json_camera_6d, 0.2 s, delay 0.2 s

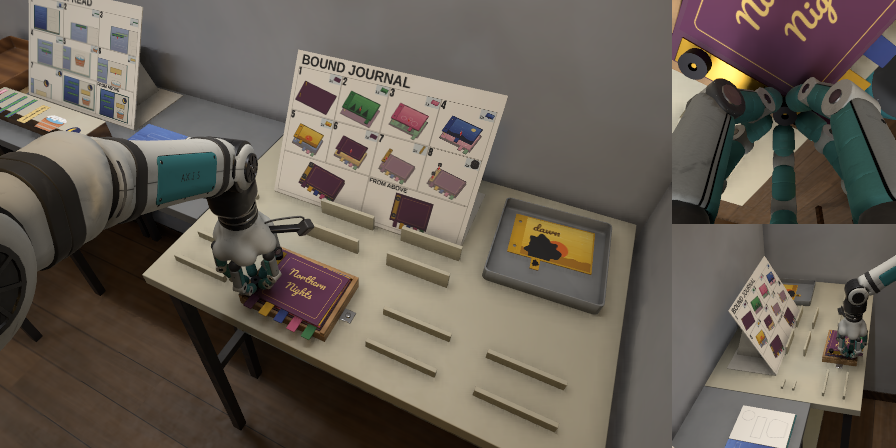R -141 94 821, 4 69 72, -77 48 -42, 18, tips 0 -16 147, 16 -5 147, 10 14 147, -11 14 147, -17 -5 147. Base. Camera 703, -3 -69 -72
{"arm": {"position": [-0.141, 0.094, 0.821], "rotation": [0.641, 0.537, -0.548, -0.767, 0.481, -0.425], "gripper": 0.018, "thumb": [0.000, -0.016, 0.147], "index": [0.016, -0.005, 0.147], "middle": [0.010, 0.014, 0.147], "ring": [-0.011, 0.014, 0.147], "little": [-0.017, -0.005, 0.147]}, "base": [0.000, 0.000, 0.000]}

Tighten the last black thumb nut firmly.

{"arm": {"position": [-0.141, 0.094, 0.821], "rotation": [0.862, 0.342, -0.373, -0.505, 0.631, -0.589], "gripper": 0.000, "thumb": [0.000, -0.009, 0.143], "index": [0.006, -0.002, 0.141], "middle": [0.004, 0.006, 0.141], "ring": [-0.004, 0.005, 0.141], "little": [-0.007, -0.001, 0.141]}, "base": [0.000, 0.000, 0.000]}
